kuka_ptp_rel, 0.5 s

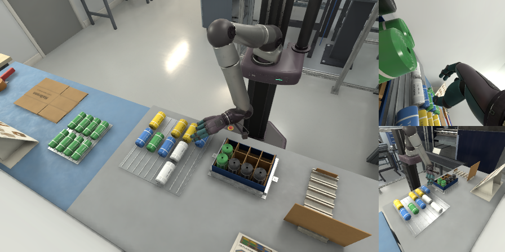R joints 27 62 24 119 30 -94 -52, 534 -190 124, 28 -76 -58, 78 -17 60, 52, tips 15 13 124, 23 80 125, 6 80 125, -10 40 66, -22 39 59. Torso joints 756. Base. Camera 1073 85 955, -55 -31 -78, -37 92 -11

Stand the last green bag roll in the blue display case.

PTP_REL {A1 17.22, A2 0.08, A3 9.75, A4 -13.45, A5 16.02, A6 16.56, A7 9.05}
SET_torso({t1 -1.0})
